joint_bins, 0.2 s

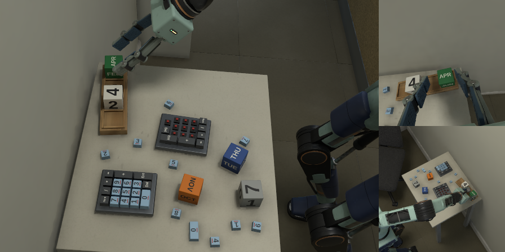R joints 34 53 29 107 9 -16 139, 685 -63 88, 69 8 -72, 13 -99 1, 64. Torso joints 381. Camera 564 632 800, -4 -58 -81, -100 -3 6

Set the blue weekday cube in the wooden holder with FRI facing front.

119 113 121 138 131 143 121 118 128
